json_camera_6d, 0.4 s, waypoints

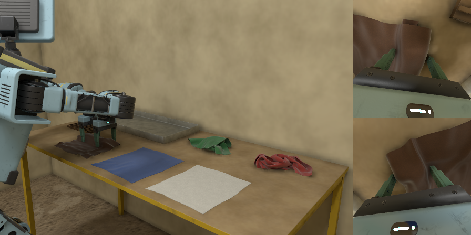R -353 124 1663, 0 97 26, -65 19 -74, 90. L -447 103 1735, 0 97 25, 65 -19 74, 84. Base. Camera 1366, 1 -97 -26
{"right": {"position": [-0.353, 0.124, 1.663], "rotation": [0.761, 0.168, -0.627, -0.649, 0.193, -0.736], "gripper": 0.090}, "left": {"position": [-0.447, 0.103, 1.735], "rotation": [-0.760, -0.165, 0.628, 0.650, -0.187, 0.737], "gripper": 0.084}, "base": [0.000, 0.000, 0.000]}

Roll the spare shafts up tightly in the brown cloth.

{"right": {"position": [-0.353, 0.126, 1.663], "rotation": [0.761, 0.168, -0.627, -0.649, 0.193, -0.736], "gripper": 0.090}, "left": {"position": [-0.447, 0.105, 1.736], "rotation": [-0.760, -0.165, 0.629, 0.650, -0.188, 0.737], "gripper": 0.084}, "base": [0.000, 0.000, 0.000]}
